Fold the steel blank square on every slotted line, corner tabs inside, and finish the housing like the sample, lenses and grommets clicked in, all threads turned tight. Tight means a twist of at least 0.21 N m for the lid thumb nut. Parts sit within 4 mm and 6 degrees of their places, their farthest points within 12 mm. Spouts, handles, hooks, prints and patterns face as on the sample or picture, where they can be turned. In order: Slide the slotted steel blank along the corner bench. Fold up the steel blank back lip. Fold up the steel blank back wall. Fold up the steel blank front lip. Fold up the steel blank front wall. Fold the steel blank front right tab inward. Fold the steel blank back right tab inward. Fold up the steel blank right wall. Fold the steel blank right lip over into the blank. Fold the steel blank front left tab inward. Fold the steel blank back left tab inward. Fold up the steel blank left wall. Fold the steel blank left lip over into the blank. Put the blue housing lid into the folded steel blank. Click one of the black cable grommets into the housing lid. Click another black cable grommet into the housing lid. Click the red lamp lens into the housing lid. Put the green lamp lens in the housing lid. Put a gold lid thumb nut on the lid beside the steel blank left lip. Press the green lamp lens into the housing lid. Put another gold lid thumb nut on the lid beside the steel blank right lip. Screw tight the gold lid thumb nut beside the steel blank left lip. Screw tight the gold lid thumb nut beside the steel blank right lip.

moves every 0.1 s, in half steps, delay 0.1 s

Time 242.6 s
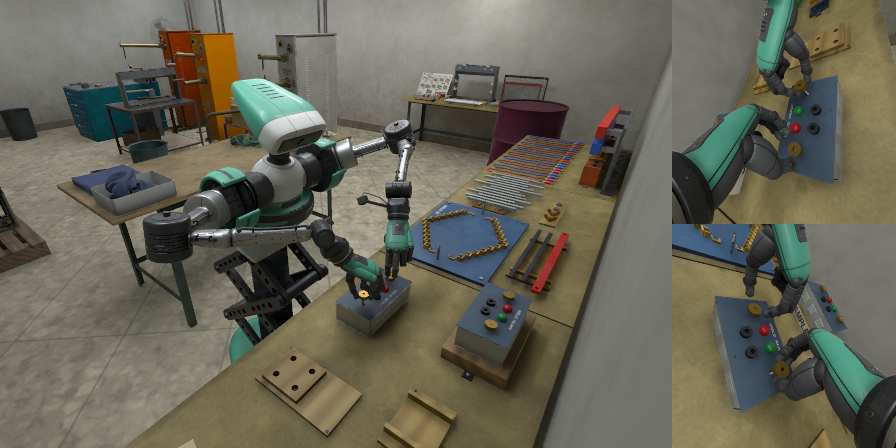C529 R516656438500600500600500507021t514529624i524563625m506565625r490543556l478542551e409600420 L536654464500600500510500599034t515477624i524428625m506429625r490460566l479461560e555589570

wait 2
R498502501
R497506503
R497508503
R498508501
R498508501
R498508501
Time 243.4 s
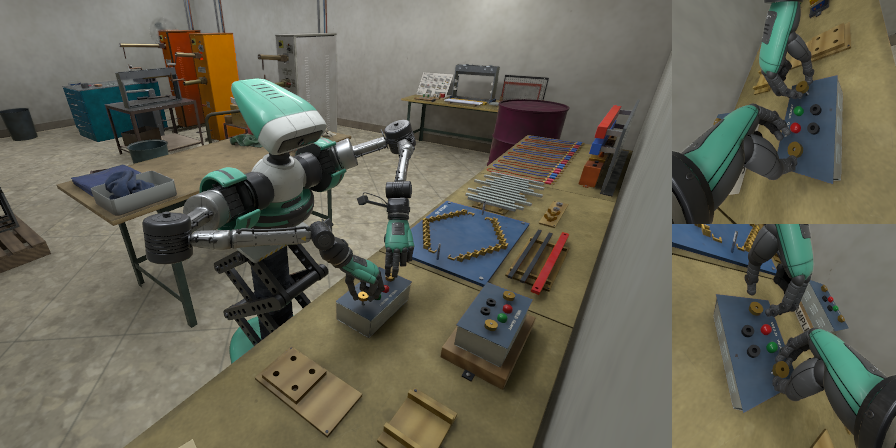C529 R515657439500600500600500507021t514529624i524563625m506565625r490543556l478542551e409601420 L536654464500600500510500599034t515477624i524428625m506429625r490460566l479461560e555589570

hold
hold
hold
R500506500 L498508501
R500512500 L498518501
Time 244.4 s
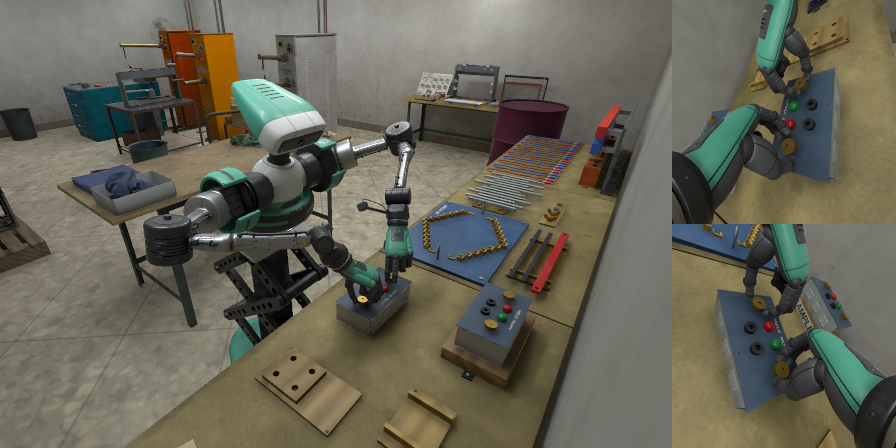C529 R515660439500600500600500507021t514528624i524563625m506564625r490543556l478542551e409602420 L536660464500600500510500599034t515477624i524428625m506429625r490460566l479461560e556591569

hold
hold
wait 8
Lt500496500i500504500m500505500
hold
Lt500496500i500504500m500505500
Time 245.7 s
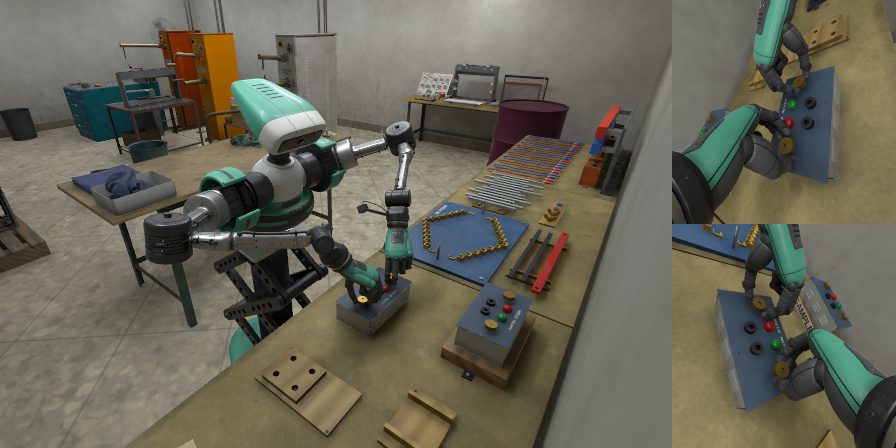C529 R515660439500600500600500507021t514528624i524563625m506564625r490543556l478542551e409601420 L536661464500600500510500599030t515475624i524430625m506431625r490460566l479461560e556591569

Lt500497500i500504500m500503500
Lt500497500i500504500m500502500
Lt500497499i500500499m500501499r500500499l500500499
L500498500t500492498i499502499m500503498r500500497l500500498
Lt501487497i499504499m500506498l500500497
R500500500500518500500 L500498500500518500500t501488497r500500497e511528504
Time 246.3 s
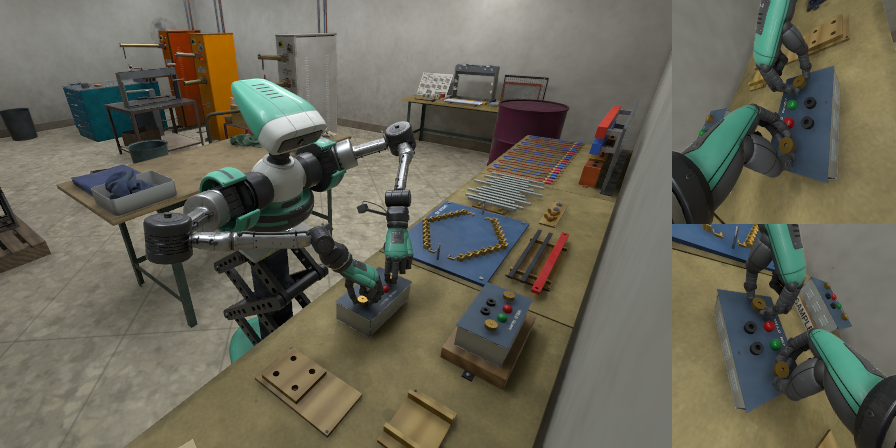C529 R515660439500600500600500507021t514528624i524563625m506564625r490543556l478542551e409601420 L536661465500600500510500599022t515472624i523435624m506435624r490460564l479461558e556591569

R500502500500550500500 L501498502502548499500t501487497i500505499m500506498r500500497l501499497e522578505
R502502499500574500500e517500499 L503500503502572499500i500506499m500507498r500500497e523606494
R502502499500590500500t503509498m500495498 L503500503500590500500t500492498i500504499m500505499r500500497l501499498
R502502499500602500500t502508498m500496498 L502502499500602500500t499495499i499504499m500504499l500500498
R503502497500606500500t501503500i500499500m500499500 L499502498500606500500t500498499i499502499m500502499r500500501l500501500
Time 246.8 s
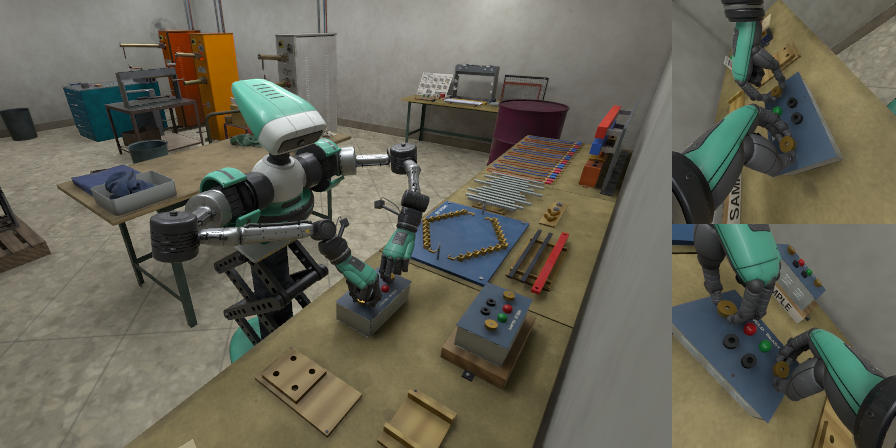C529 R515661439500600500588500453021t515528624i524563625m506564625r490543556l478542551e412600420 L536661465500600500561500579020t516470624i524434625m506436625r490460560l479460554e559608567

R503502497498598501500t499500500i500501500m500501500e588472512 L499502498500598500500t500501500i500501500m500500499l500500501
R503500497498528501500t500499500i500502500m500502500 L500500500500528500500t500501500i500499500m500498500
R500498500498444501500t500499499i500503500m500503500 L501498502500446497500t500502500i500498500m500497500e512480552
R494498502501400502500t500499499i500503500m500503500 L501496507500400497500t500502500i500497500m500497500
R493494504500394500500t500497500i500504500m500504500e422524494 L499494506497394500500t500503500i500497500m500497500e510446578
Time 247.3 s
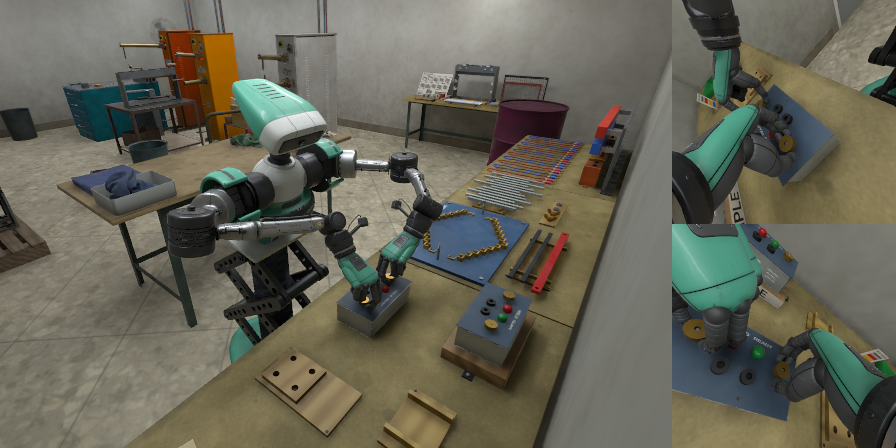C529 R516661438499600500577501436025t514526624i525565625m506567625r490543556l478542551e421598421 L536661464500600501577499564025t516472624i524432625m506433625r490460561l479460555e558613558

R496496501502400499500t500498500i500504500r500499502l500499501e443518498 L500494503497400503500
R499498498502408499500i500503500 L500496503498410501500i500499500
R499498498502414499500l500500501 L497496503498418501500t500501500i500501500m500499500r500500501l500500501
R499498498502416499500r500500501l501500501 L494498502498418501500t500501500r500500502l500500502
R500496497502416499500t501500500i499500500r500500502l501499504e518534493 L493500501498416501500t499502500e494492484
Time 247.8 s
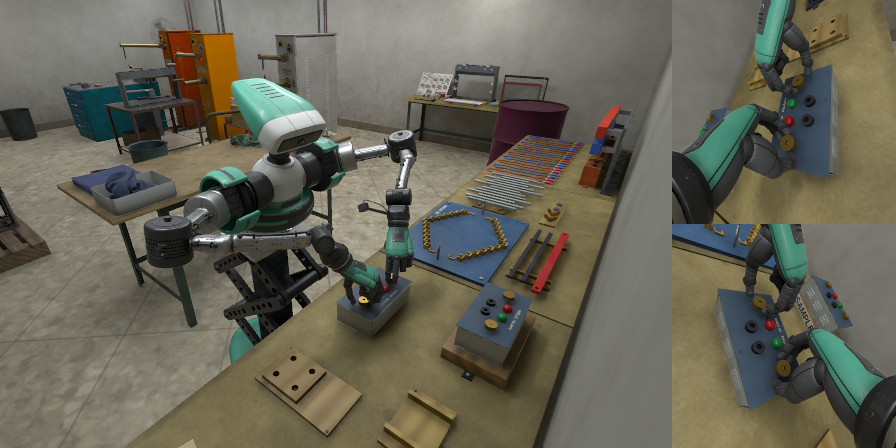C529 R515660438499600499599501515032t514524624i525570625m506570625r490542558l478541552e409603420 L536660465500600500503500600030t516475624i524430625m506430625r490460562l479460556e558598571

R503498497502412499500l500499503e538546492 L496500498500412500500r500500502l500500502e502520467
R503502497500400500500r500500502l500500503 L499502496501400502500r500500502
R503502500500390500500t500502501i500496500m500501501r500498506l501499504 L501500494500390500500t500497500r500500503l500501502
R503500503502384499500t500503501i500495500l501499504 L499500496500384500500t500496500e472484407
R503502503502398499500t500504500i500495500 L499500498500398500500
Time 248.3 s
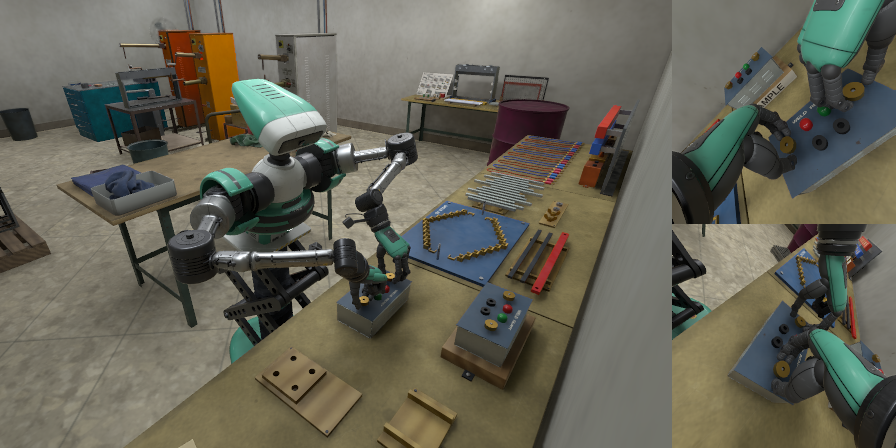C529 R515660438499600500551501586030t515525624i524568625m507571625r491540564l479540558e421612419 L536661465500600500425500566030t515475624i524430625m506430625r490460566l478461559e556597560

R503500503500440500500t500502500i500499500m500498500 L499500498502440499500t500497500
R501500502498492501500t501506498i500497499m500495498r499501499l500500499e513494503 L500500500502492499500t499500500i500501500m500501500
R499500498498552501500t501511497i499495499m500493498r500500497l500500497e454490492 L500500503500550500500t500496499i499504499m500503499r500500498l501500499
R496500498498594501500t501514496i499494498m500493498r500500497 L498500504500592500500t501490498i499506499m500505499r500500497l501500497e529504582
R494500499500614500500t502512497r500500497l501500497 L497500505502612499500t501487497i499506499m500506498r500500497
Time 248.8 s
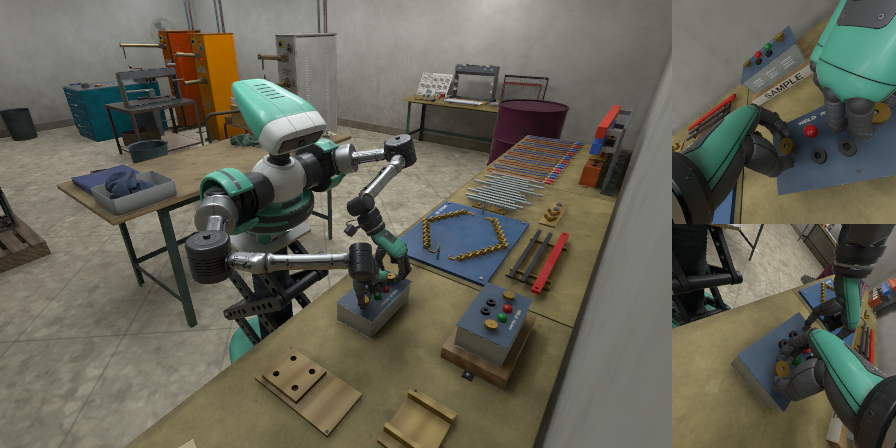C529 R516661438499600500541500591021t514530624i524565625m507566624r490540564l479539558e429612419 L536661464500600500417500556025t515472624i523433625m506432625r490460565l479461558e553597552

R496500501499614498500i499492498m499495499r500500497 L499498506502612499500r500500497l501500497
R496498501499604498500t504511497r500500497l501501498 L502498506500604500500t499490497i500507498m500506498r500500497e515516568
R496498501499594498500r500500497l500500498e451476504 L504498505498594501500r500500497l500499498e507506549
R497500503499590498500l500500498 L505498503497588500500m499507498r500500497l500500498
R500500503499588498500i498490497r500501497l500500498 L507498502497586500500r500500497l500500498
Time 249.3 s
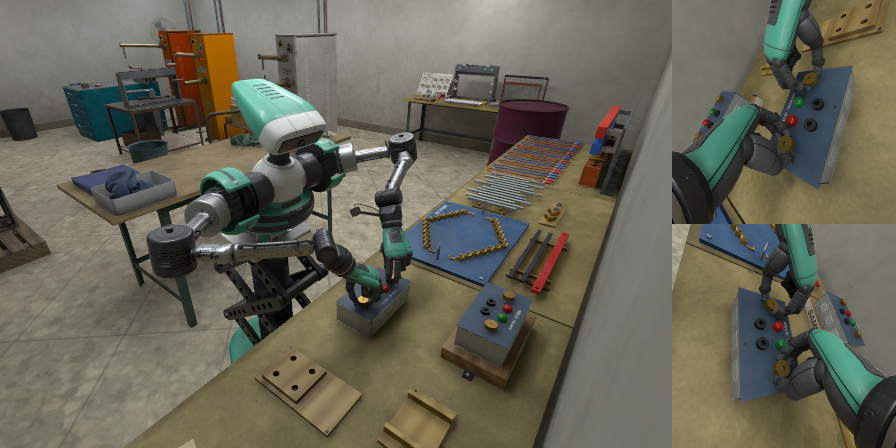C529 R515661438499600500597501522020t514531623i524566625m506565625r490540559l479540554e410608419 L535661465500600501495499600020t517468623i524434625m507433624r491460560l479460554e558600569

R501500502499588498500e507500499 L506498501500586500500e509564495
R503500500500594500500e531514497 L506500498500594500500e504590468
R503500500500604500500t502509498i498492498m500497499l500501499 L503500497501602502500t499492498i499506499m500506498r500499499l500499499
R504500499497610500500t501504499i499497499m500499499 L500500497501610502500t499497499i500502499m500502499
R506498498497608500500t500501500i500501500m500501500l500500501 L499500496500608500500t500500499i500499500m500499500r500500501l500500501
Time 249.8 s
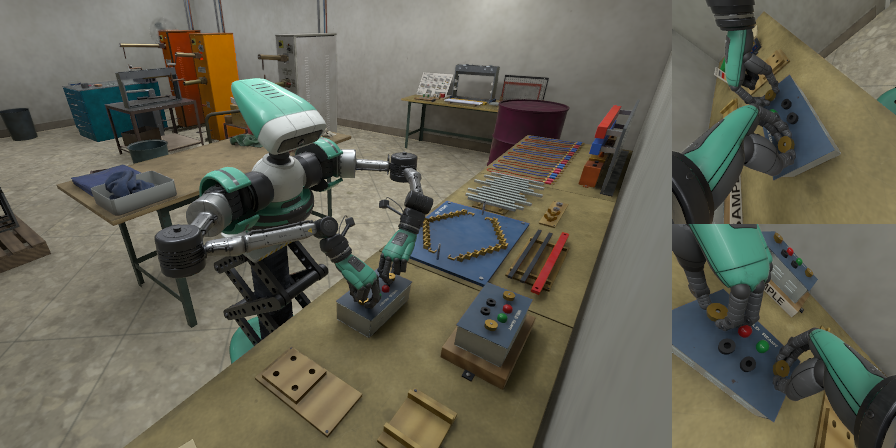C529 R515661439500600501580501441020t515530624i524565625m506564624r491541557l479541552e414608419 L536661465501600501571499570020t517468624i524435625m506433625r491460558l479460552e559615565

R504498499500542500500t500500499i501502500m500502500r500500501l500499501 L499498498498540501500t500501500i500498500m500498500r500501501l500501501
R501498502500454500500t501499499i501503500m500503500e461500496 L500496500500454503500t500501500i500497500m500497500
R495496504500402500500t501499500i500503500m500503500 L500494503500404500500t499501500i500497500m500497500e520480577
R493494504500392500500t500498500i500503500m500503500 L498494504498394501500
R496494501500396500500 L498494504498398501500t500501500
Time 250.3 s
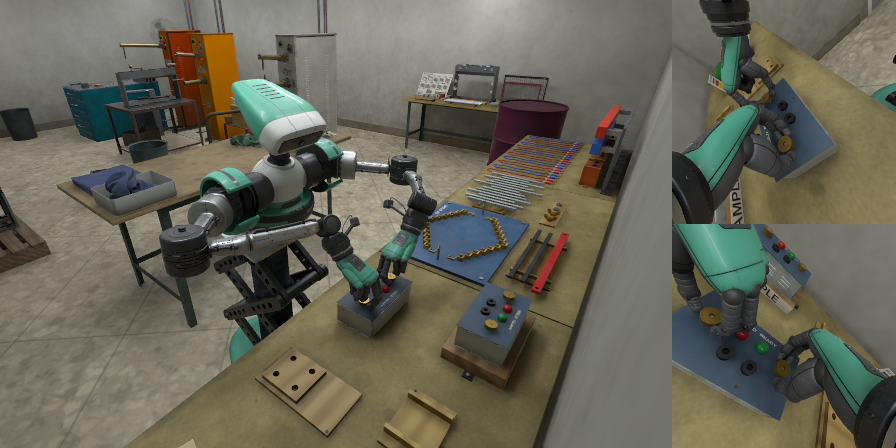C529 R515661439499600500586501450026t514527623i524569625m506569624r491541558l478540553e417608419 L536661465501600501563499577026t517471623i524431625m506430625r491461559l479461553e559617563

R499498498502402499500t500499500 L498498504498404501500e502458540
R499498498502404499500 L497498503498408501500m500501500
R500496497502406499500 L496498501498408501500
R502500499502404499500m500499500 L497500500498406501500m500502500
R504500499502398499500 L497500497500400500500
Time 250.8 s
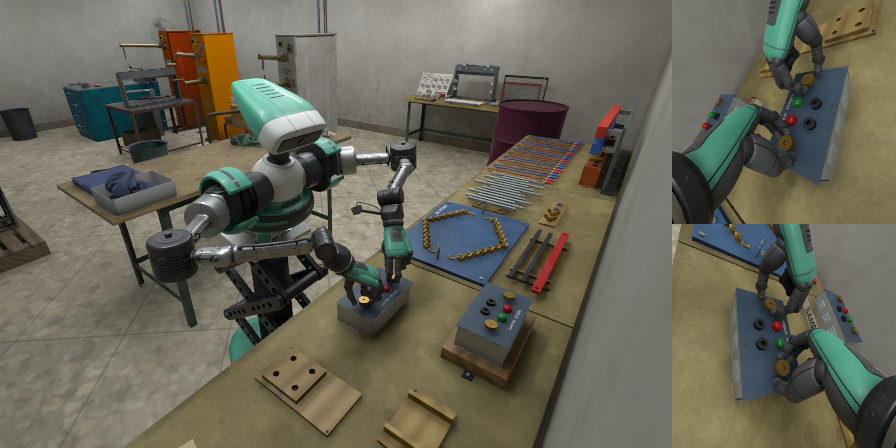C529 R515660438499600499594501534029t514526623i525570625m505570624r491541558l478540553e409611419 L535660465500600500483500598027t517471623i524430625m506429625r491461559l479461553e560608571

R503500500502390499500e572514499 L499502496501392502500m500502500
R504500502502386499500l501500501 L501500494500386500500
R503500503502386499500t501499500r500500502 L502500496500386500500
R503502503500416500500t501498500i499500500m501501500r500500504l500499504e578504513 L499500498500418500500t500501500
R501500502500462500500t500498501m501501501r500499503 L497500500500462500500t499503500m500499500r500500502l500500502
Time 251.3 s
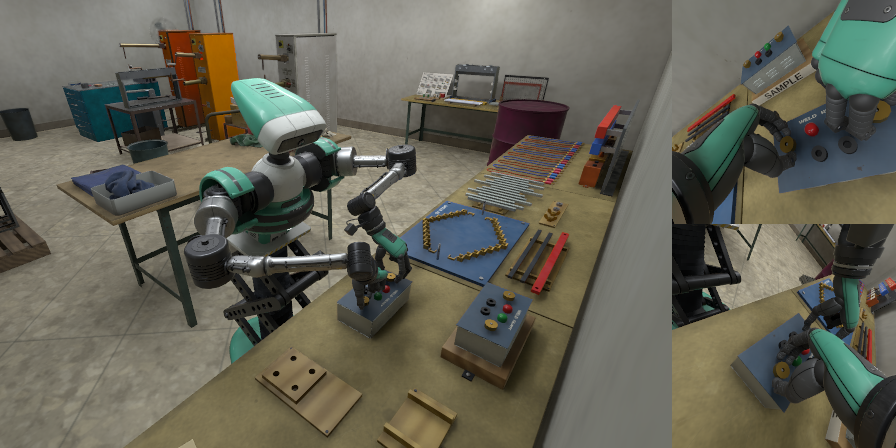C529 R516660438500600501525499597029t515525623i524570625m505569624r491541559l479540554e429616419 L536661464500600500409500542026t517472624i524431625m506431625r491461559l479461553e555605553

Rt500499501l500500503
R498498501498500501500r499500502l501500502 Lt499502500r500500503
Rr500500502 Lt499502501i500500501r499499504l500500502
Rr500500502l500500502 Ll501501502
Rr500500502 Li500499500m501499500r500499503l501501502
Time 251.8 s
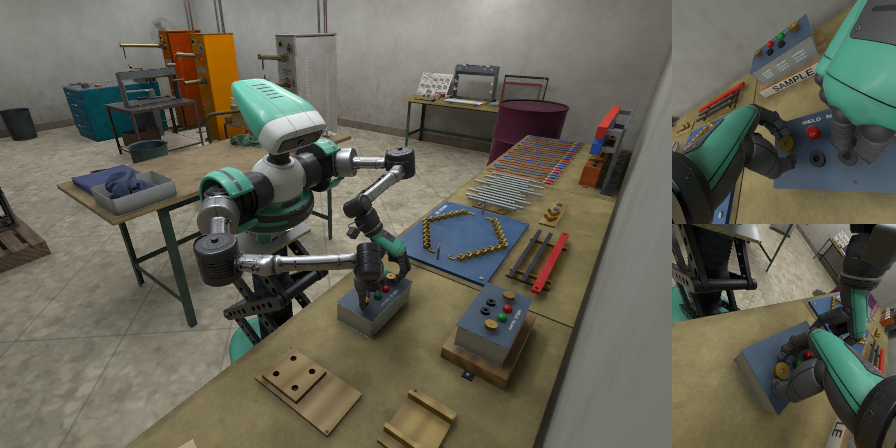C529 R516661438500600500516500599031t515524624i524570625m506570625r490540563l479539558e434615420 L535661464500600500406500534030t515475624i524430625m506430625r490460563l478461556e554606548

Rt500499500r500500502 L500500500t500501500r500500502l500500502
Ll500500502
R502500499r500500501 L502500499
R505502496t500505500i500497500m500496500 L503500497t500496500i500503500m500503500l500499501
Ri500496500m500495500 L503500497t500495500m500504500l500499501
Rt500505500i500496500m500495500 Lt500495500i500504500m500504500
